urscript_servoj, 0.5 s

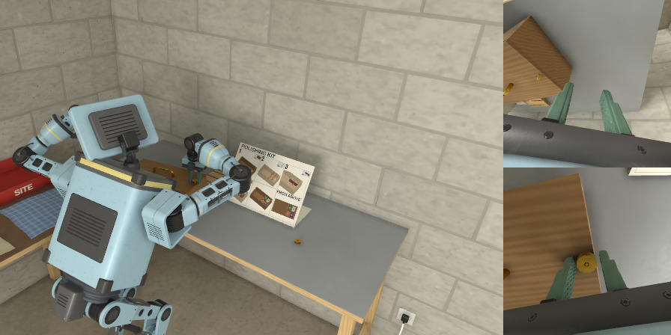R joints 132 27 -80 106 103 -101 -108, 457 -82 133, 1 0 -100, 16 -99 0, 35. L joints 143 97 -71 121 111 -95 -1, 377 432 220, 42 -26 -87, 52 85 0, 39. Torso joints 332. Base. Camera -913 -1090 1137, 78 40 -48, 48 -87 6
servoj([2.3065, 0.4626, -1.3951, 1.8472, 1.7900, -1.7662, -1.8777]) # right
rq_move(173) # right
servoj([2.4886, 1.6940, -1.2388, 2.1178, 1.9417, -1.6522, -0.0184]) # left
rq_move(164) # left
set_torso([0.332])
set_base([0.000, 0.000, 0.0000])

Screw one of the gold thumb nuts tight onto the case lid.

servoj([2.2537, 0.4552, -1.3319, 1.8471, 1.7602, -1.8122, -2.7410]) # right
servoj([2.4880, 1.6949, -1.2394, 2.1188, 1.9416, -1.6514, -0.0188]) # left
